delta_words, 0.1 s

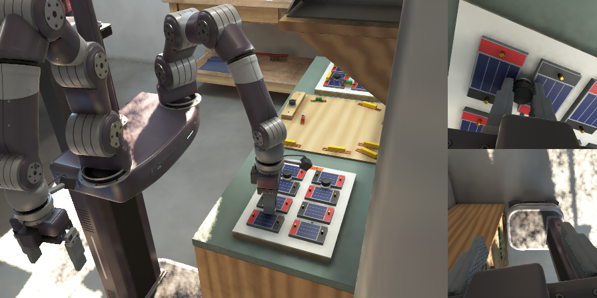R -382 624 570, 1 100 1, -97 0 24, 94. L 71 731 816, 0 100 0, 23 0 97, 24. Base. Camera 782, -4 56 83, 100 7 0

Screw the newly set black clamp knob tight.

R right 0 L right 0 ccw 1 open 10 B500500500
